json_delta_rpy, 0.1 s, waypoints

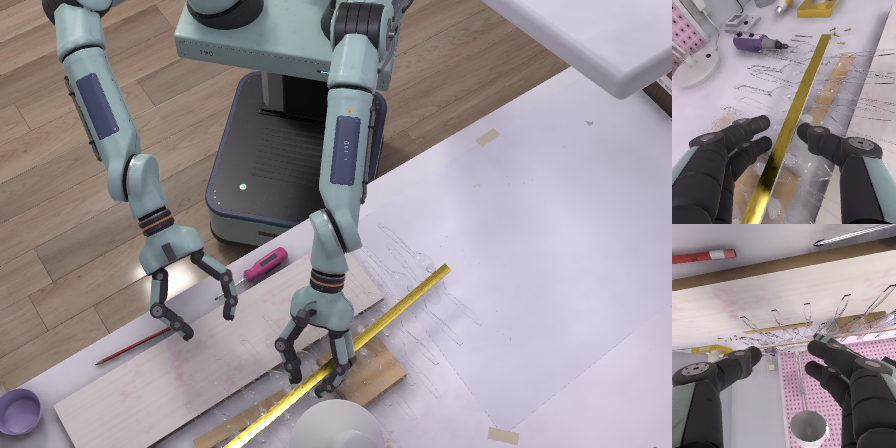R 887 18 109, 64 58 -51, -59 79 16, 58, tips 0 -41 177, 15 40 178, -15 40 178. L 944 220 62, 70 -1 -72, -21 -96 -20, 33, tips 0 29 177, 15 -27 178, -15 -27 178. Camera 1423 308 1510, -48 -6 -87, -18 98 3

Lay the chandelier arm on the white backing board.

{"right": {"position": {"x": 0.4, "y": 0.7, "z": -0.4}, "rotation": {"roll": -0.1, "pitch": 0.3, "yaw": -0.2}, "grip": 0.39, "thumb": {"thumb_x": 0.0, "thumb_y": -0.3, "thumb_z": 0.1}, "index": {"index_x": 0.0, "index_y": 0.4, "index_z": 0.1}, "middle": {"middle_x": 0.0, "middle_y": 0.5, "middle_z": 0.0}}, "left": {"position": {"x": -0.4, "y": 0.2, "z": -2.3}, "rotation": {"roll": 0.2, "pitch": -0.3, "yaw": -0.8}, "thumb": {"thumb_x": 0.0, "thumb_y": 0.1, "thumb_z": 0.0}, "index": {"index_x": 0.0, "index_y": -0.1, "index_z": -0.1}, "middle": {"middle_x": 0.0, "middle_y": -0.1, "middle_z": -0.1}}}
